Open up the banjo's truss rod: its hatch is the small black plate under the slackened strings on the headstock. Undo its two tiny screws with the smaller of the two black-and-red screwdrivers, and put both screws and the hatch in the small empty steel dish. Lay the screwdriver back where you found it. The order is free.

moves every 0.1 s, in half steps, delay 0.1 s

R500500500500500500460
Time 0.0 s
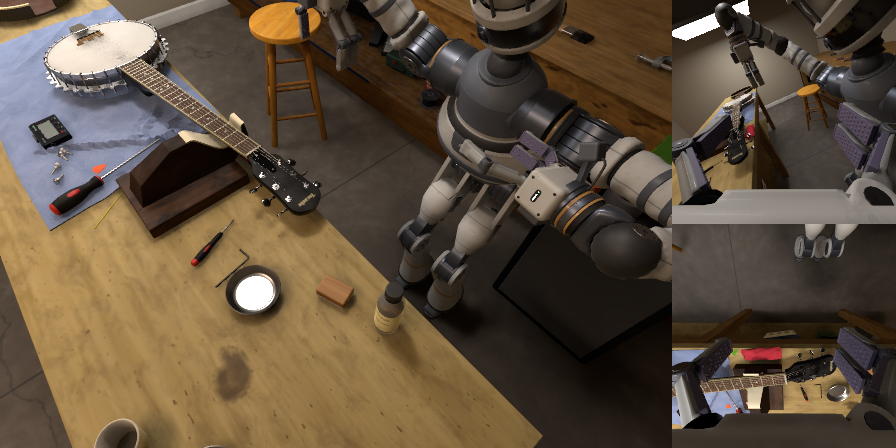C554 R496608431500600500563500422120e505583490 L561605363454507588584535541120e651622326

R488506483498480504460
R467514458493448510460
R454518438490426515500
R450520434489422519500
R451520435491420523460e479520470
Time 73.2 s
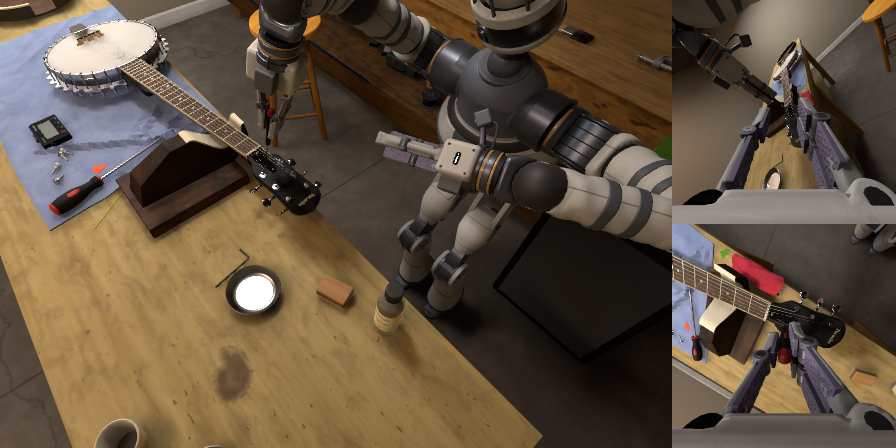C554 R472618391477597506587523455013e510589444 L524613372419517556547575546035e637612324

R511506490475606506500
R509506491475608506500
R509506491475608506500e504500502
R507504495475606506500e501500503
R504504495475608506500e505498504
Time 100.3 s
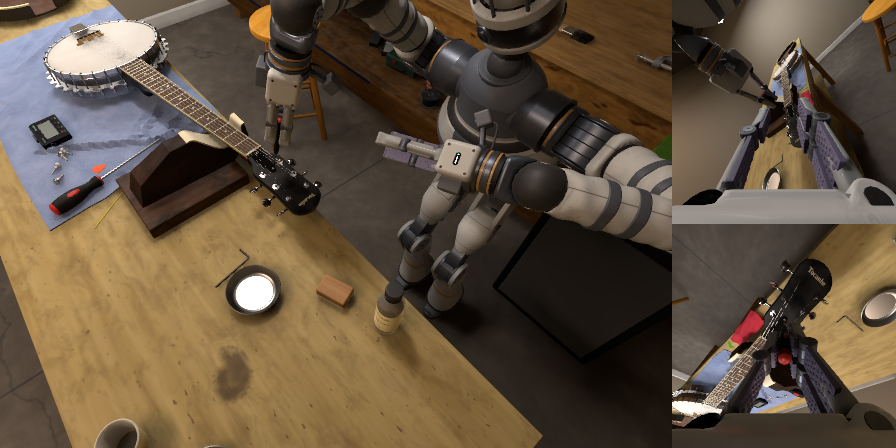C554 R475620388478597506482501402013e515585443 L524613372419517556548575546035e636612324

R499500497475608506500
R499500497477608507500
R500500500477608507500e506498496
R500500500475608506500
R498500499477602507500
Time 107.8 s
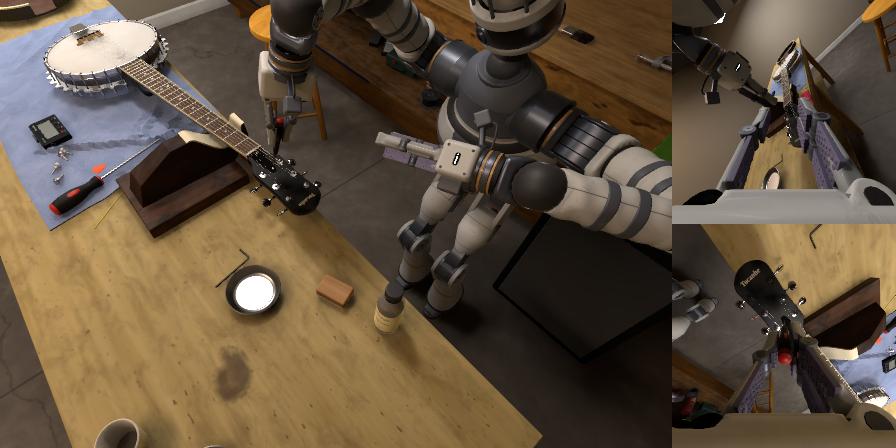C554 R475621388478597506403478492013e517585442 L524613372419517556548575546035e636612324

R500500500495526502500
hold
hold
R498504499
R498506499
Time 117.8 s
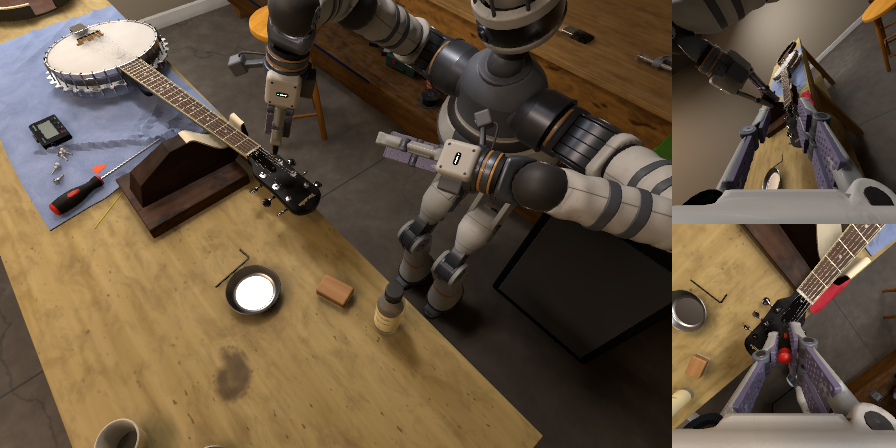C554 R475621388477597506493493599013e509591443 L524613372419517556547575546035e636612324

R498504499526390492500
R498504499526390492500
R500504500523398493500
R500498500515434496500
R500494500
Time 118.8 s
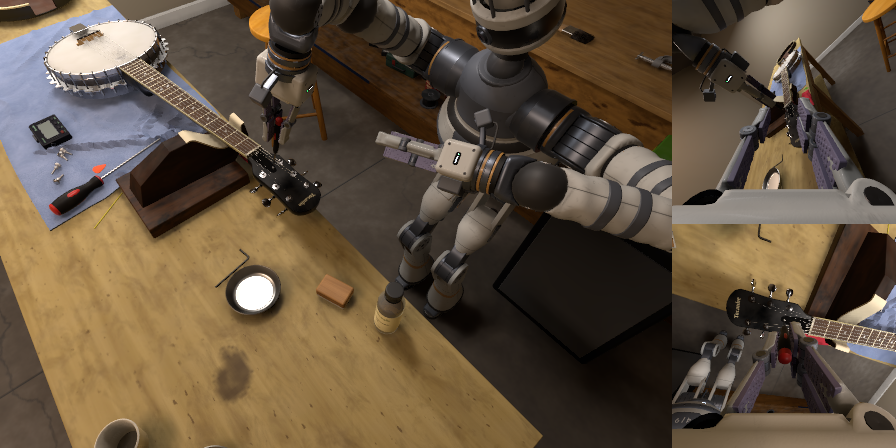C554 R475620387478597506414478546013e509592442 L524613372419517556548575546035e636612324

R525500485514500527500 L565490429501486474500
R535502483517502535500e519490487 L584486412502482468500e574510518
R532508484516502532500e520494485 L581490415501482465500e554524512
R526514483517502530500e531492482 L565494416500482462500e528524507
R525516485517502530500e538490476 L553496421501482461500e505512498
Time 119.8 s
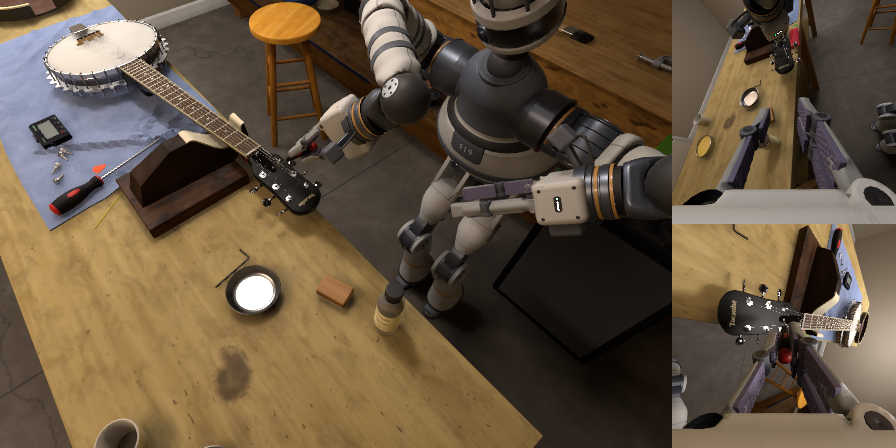C554 R488627380433567530442426535013e523589431 L550611336429561534565539565035e648613327

R517532493515500529500 L511504439499478460500
R507526495509502518500 L511504439501478461500
R497520501 L511504441499480464500
R494514504502500501500 L507502463498488477500
R495508502 L501502489498494490500
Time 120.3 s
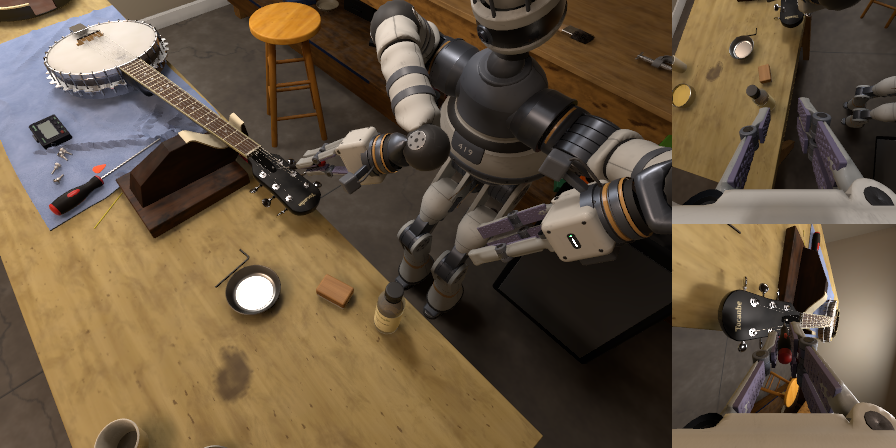C554 R490633379422552536456415528013e528593425 L553612320447582524562518576035e636602328

hold
hold
hold
R496498503
R494496504
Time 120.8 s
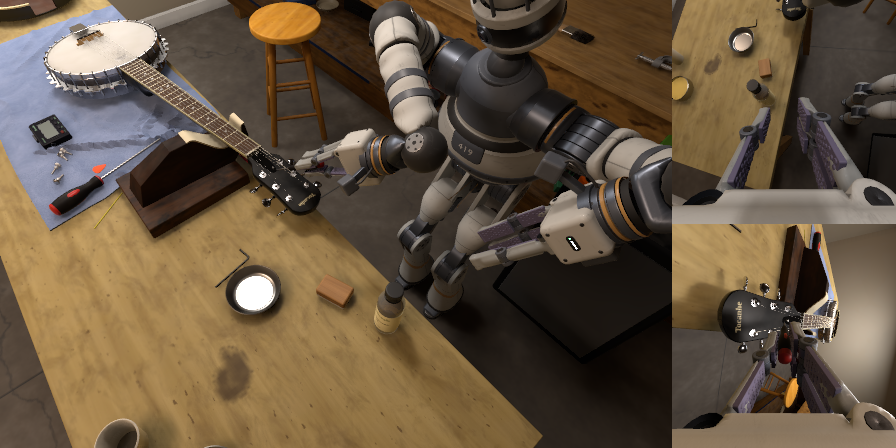C554 R489634380422551536456414528013e527593425 L553612320449583523561517577035e634601329

hold
hold
R500498500 L501500498
hold
R500498500
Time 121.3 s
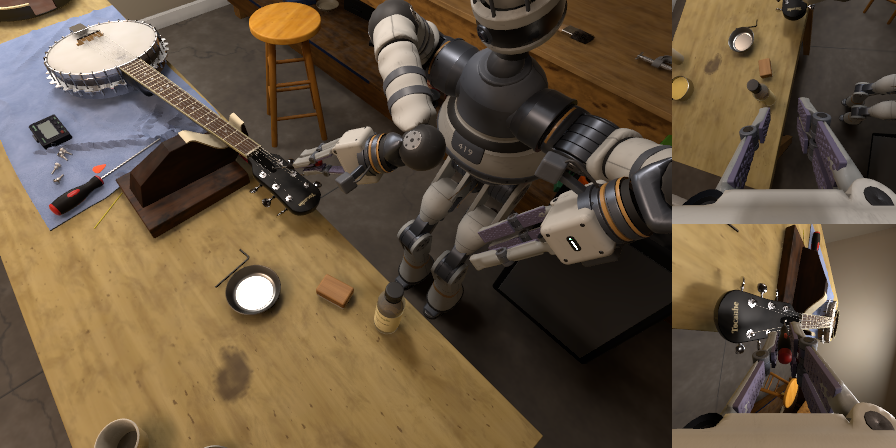C554 R489633380422551536456414528013e527593426 L553612319449583523561517577035e634601329

R500498500
R501498498
R501498498
R500498500
R500496500
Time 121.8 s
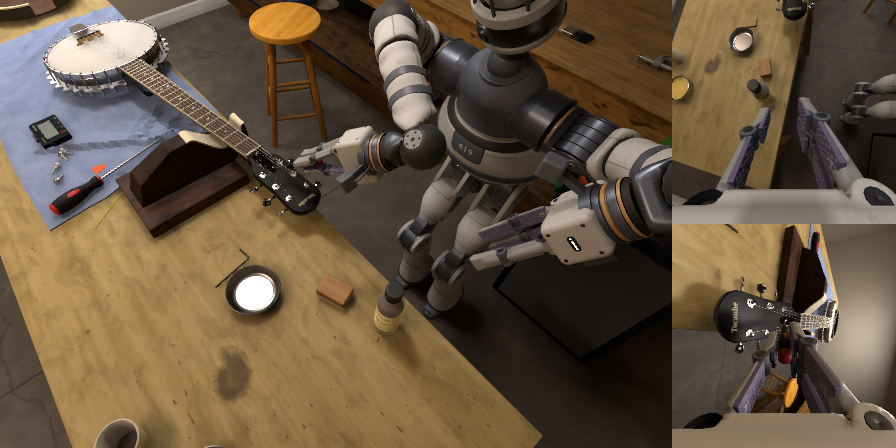C554 R489633380422551536456414528013e527593425 L553612319449583523561517577035e634601329

hold
R503496499
R505492498
R506488496
R505492498
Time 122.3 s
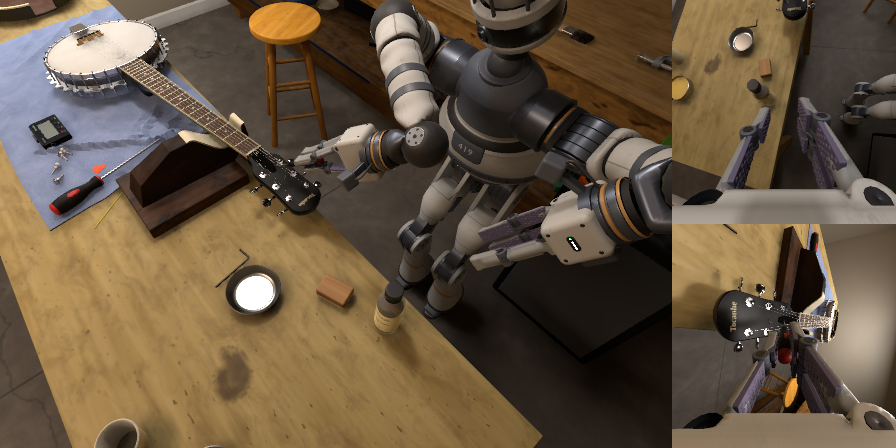C554 R489631379422552536456415528013e528592425 L553612319449583523561517577035e634601329

R503496499
hold
hold
hold
hold
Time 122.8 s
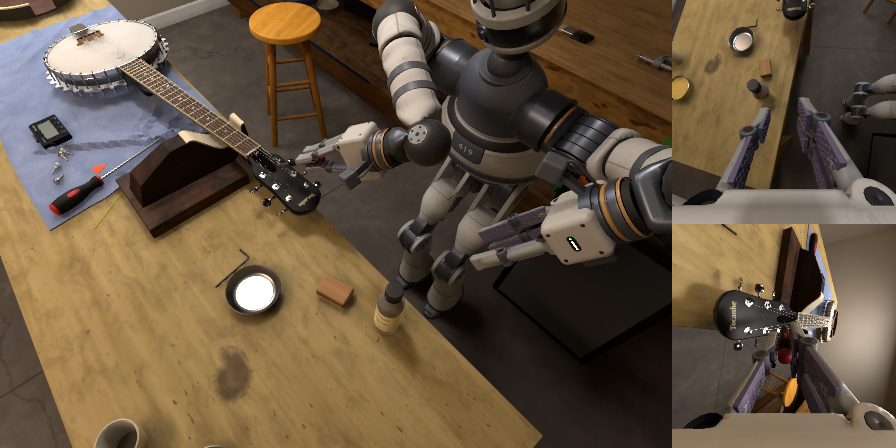C554 R490630379422551536456414528013e529592425 L553612319449583523561517577035e634601329

hold
hold
R486498511
R474496523
R466494530e468488529
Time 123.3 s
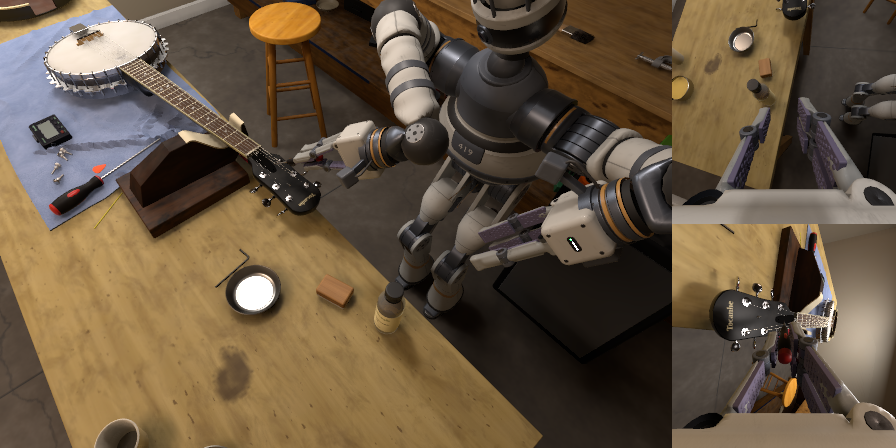C554 R488630381422551536457414528013e528592426 L553612319449583523561517577035e634601329

R468496529e471490528
R476502522e485490522
R482506514e494492513
R489508510e500492509
R492508507e502494505
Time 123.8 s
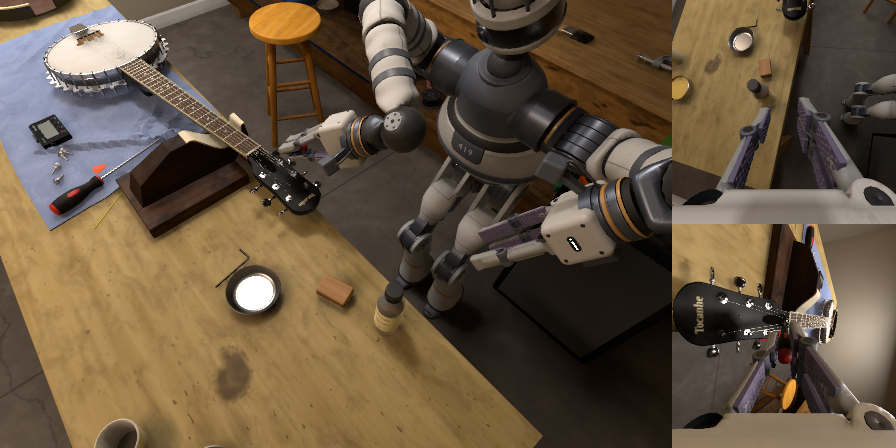C554 R481630386422551536457414528013e523589432 L553612319449583523561517577035e634601329

R496508503e501498503
L500498500
hold
hold
R499500502
R496498505
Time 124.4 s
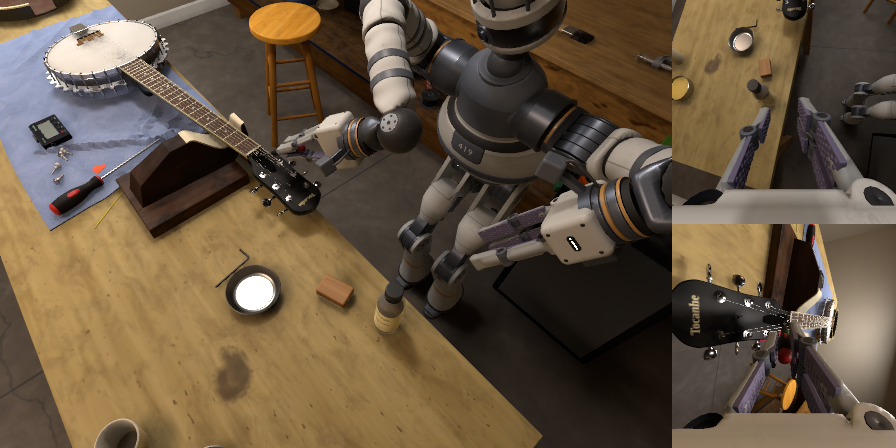C554 R480631387422551536456414528013e523588432 L553612319449583523561517577035e634601329

hold
hold
R500498500
hold
R500496500
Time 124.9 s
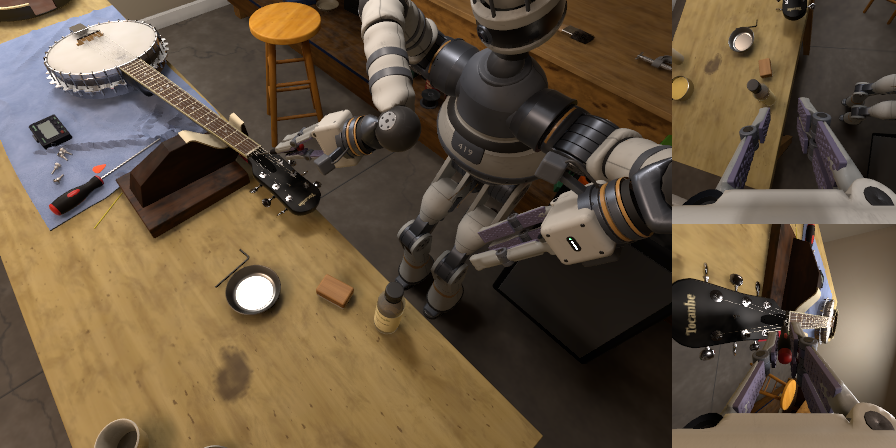C554 R480631388422551536456414528013e523588433 L553612319449583523561517577035e634601329

hold
R501498498
hold
R500498500
hold
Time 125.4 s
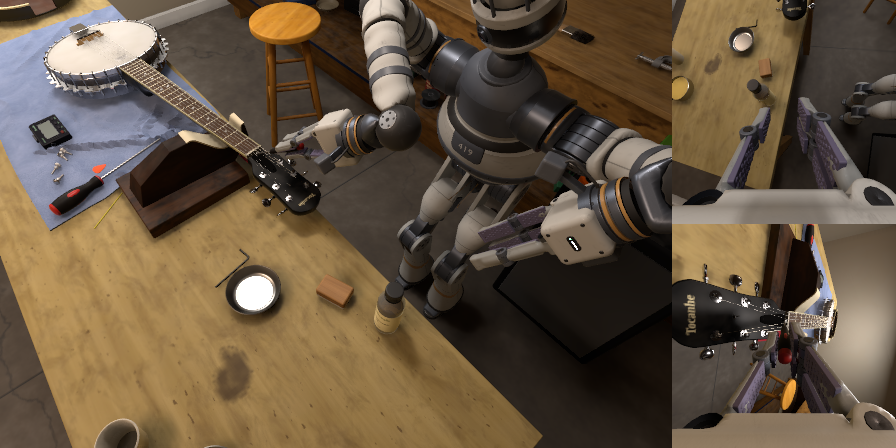C554 R480631388422552536456414528013e523588433 L553612319449583523561517577035e634601329

R502496501
R503494499
R505490498
R506488496
hold
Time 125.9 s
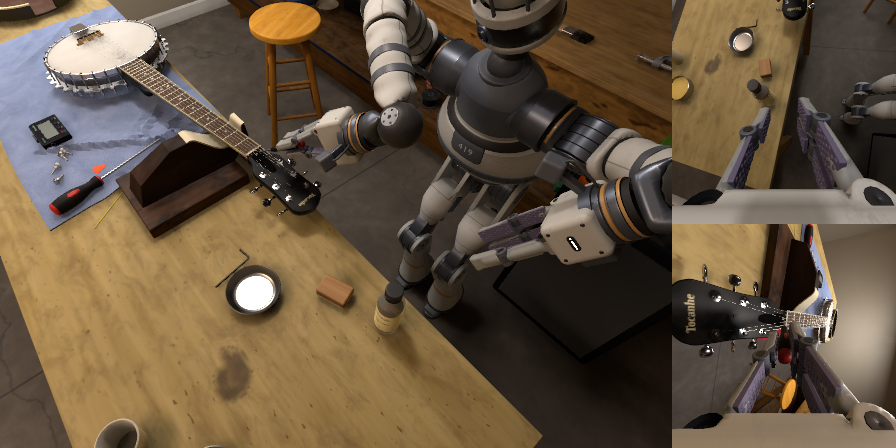C554 R481629387422552536456415528013e523587433 L553612319449583523561517577035e634601329

R501496498
hold
hold
R501506498
R502512496
R502516496
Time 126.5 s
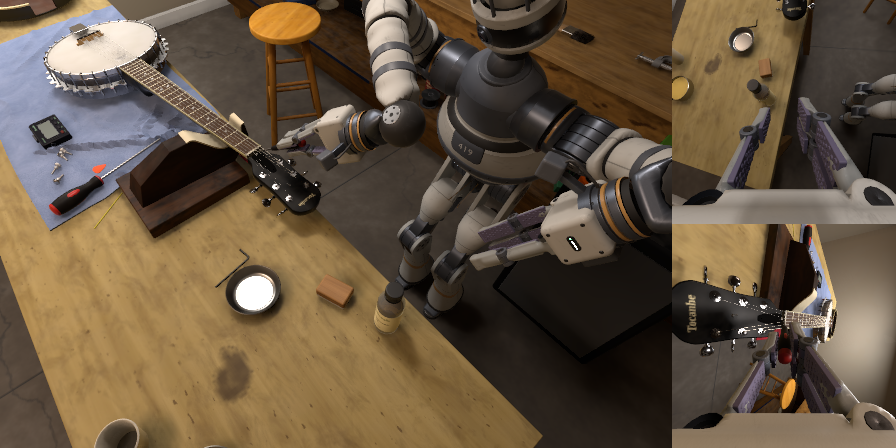C554 R481628387422551536456414528013e524587433 L553612319449583523561517577035e634601329

R498512499
R496508503
R496506503
R497504501
hold
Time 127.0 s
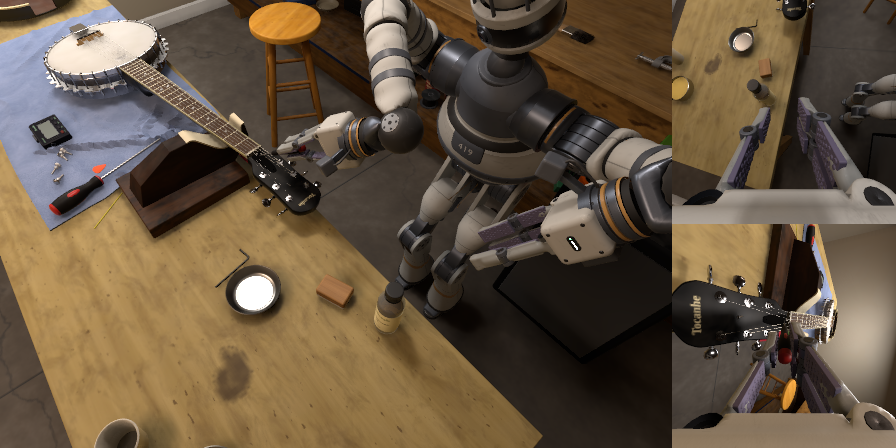C554 R481631387422551536456414528013e524588432 L553612319449583523561517577035e634601329

hold
hold
R496498503
R494498504
R495498502
hold
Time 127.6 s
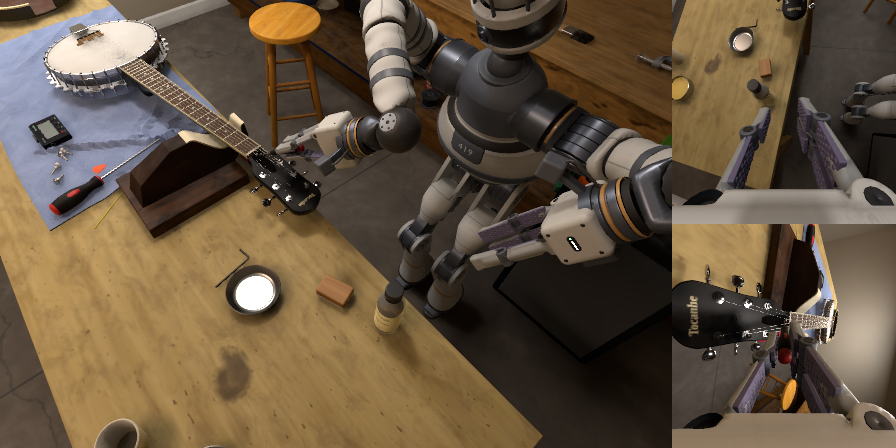C554 R480631387422552536456415528013e523588433 L553612319449583523561517577035e634601329

R500498500
hold
R501496498
hold
hold
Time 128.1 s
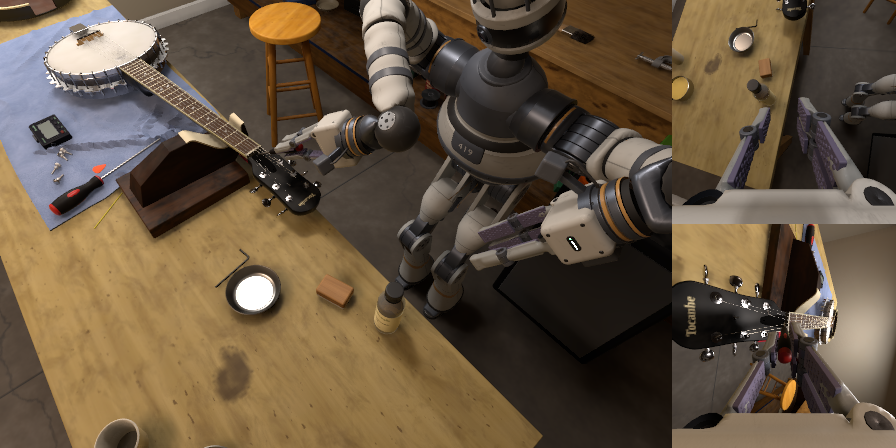C554 R480631387422552536456415528013e523588433 L553612319449583523561517577035e634601329

R500498500
hold
R501498498
hold
R501498498
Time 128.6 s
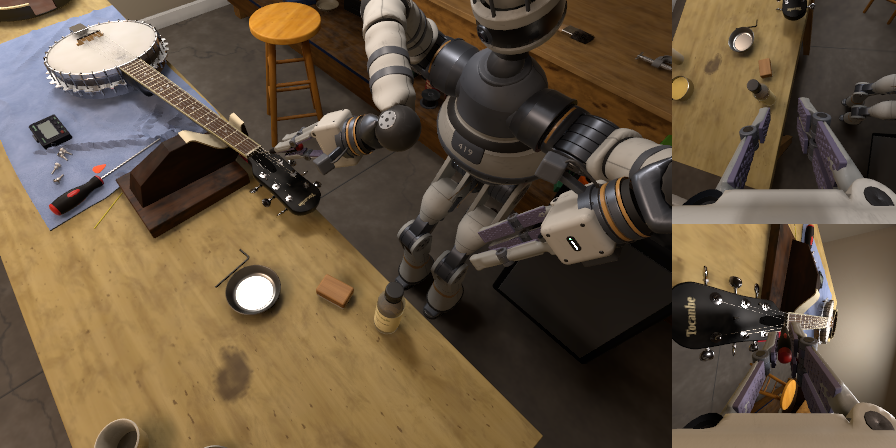C554 R480630387422552536456414528013e523588433 L553612319449583523561517577035e634601329

hold
R501496498
R504492497
R506488496
R505490498
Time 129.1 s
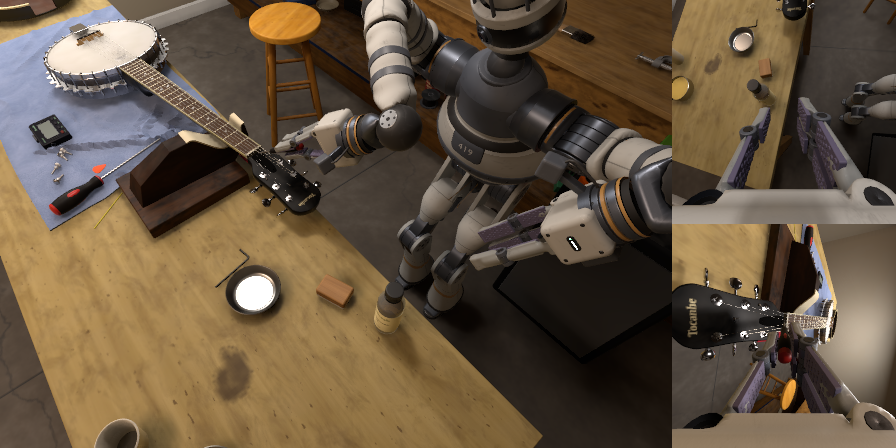C554 R480629386422552536456415528013e524588432 L553612319449583523561517577035e634601329

hold
hold
hold
R496486494490502489500
R494472488480504477500
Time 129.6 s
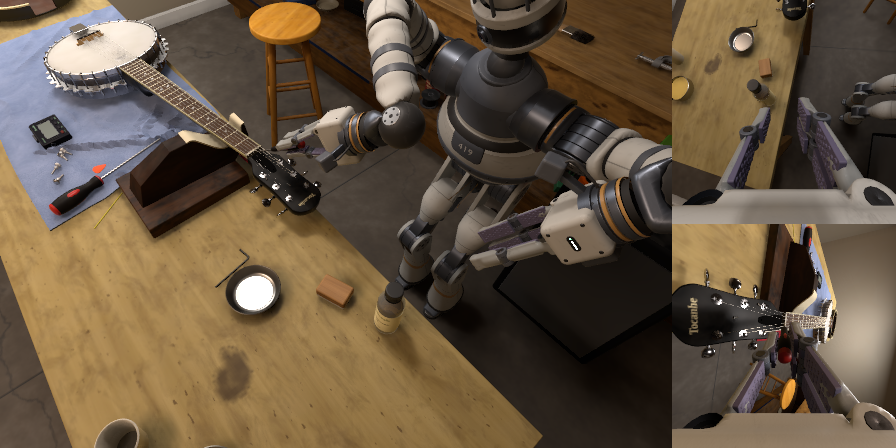C554 R481628386422551536456414528013e525587432 L553612319449583523561517577035e634601329

R490470489474506472500
R489476490475504473500
R488478492475504473500
R486480493475504473500
R485484495475504473500
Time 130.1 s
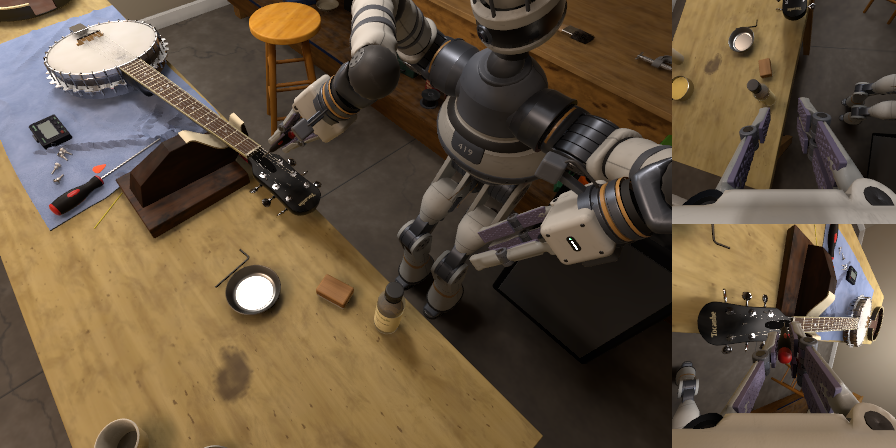C554 R478621383441577524438438548013e521587435 L553612319449583523561517577035e634601329

R485490495475504473500
R483494494475506473500
R482496496475506473500
R483502499477504474500
R482504500476504475500
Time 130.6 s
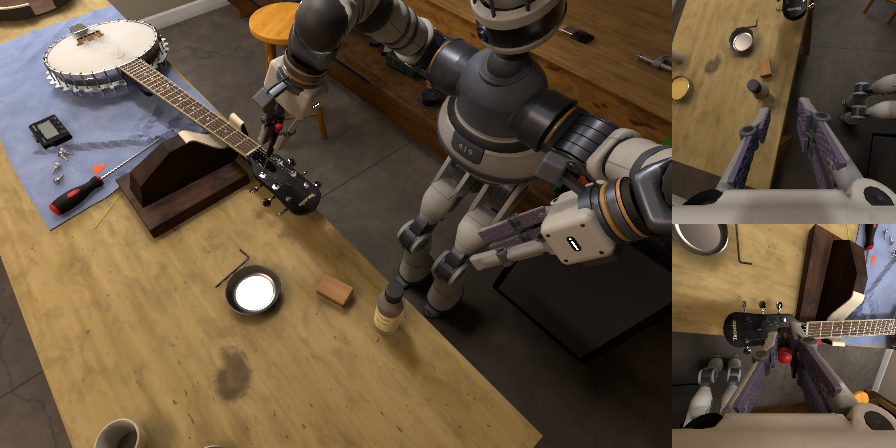C554 R474619382464593508429467562013e516589437 L553612319449583523561517577035e634601329

R487512500485504484500
R493518501e479510512
R497516501
R499512502
hold
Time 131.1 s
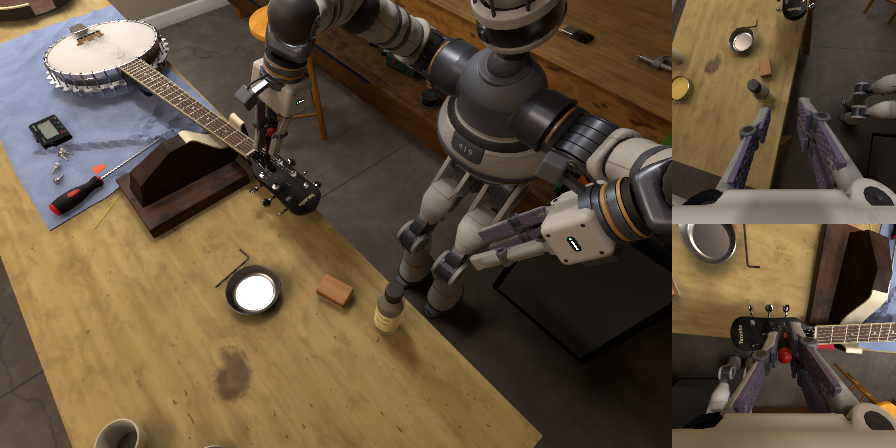C554 R472622382473596500427479565013e511591440 L553612319449583523561517577035e634601329

hold
hold
R500504500
R497506501
R499506502
R503502504
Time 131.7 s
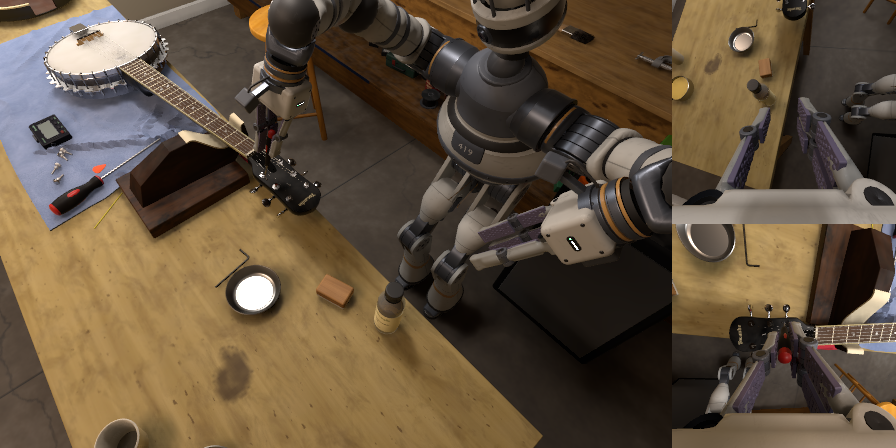C554 R471623383473596500427479565013e510592441 L553612319449583523561517577035e634601329

hold
R503500504
R504500502
R505500503
R506502501
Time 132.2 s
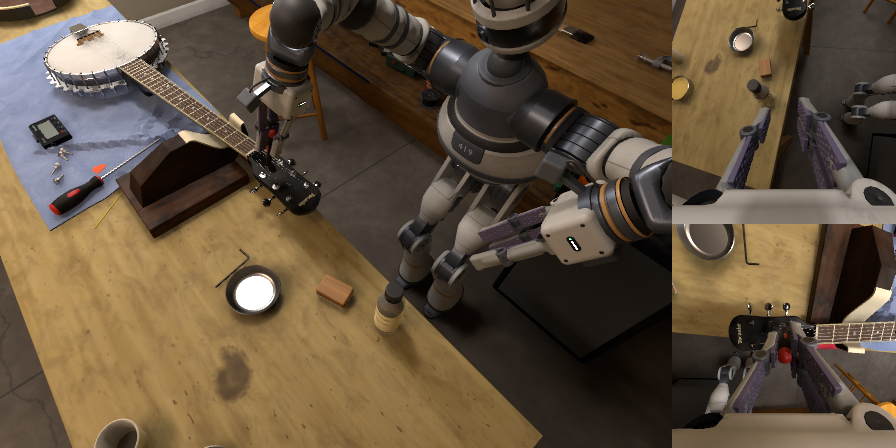C554 R472623383473596500427479565013e509591443 L553612319449583523561517577035e634601329

hold
hold
R501500498
hold
hold
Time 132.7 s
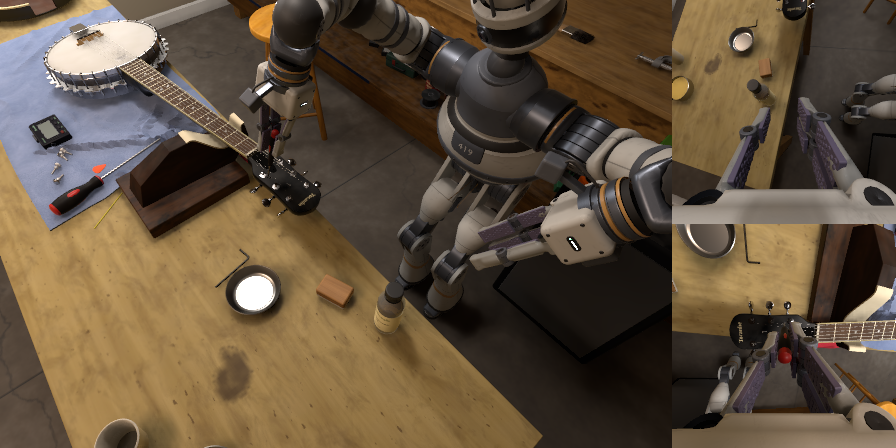C554 R473624383473596500427479565013e509591443 L553612319449583523561517577035e634601329

R499500502
R496500503
R496500505
R496500505
R497500505500500500500
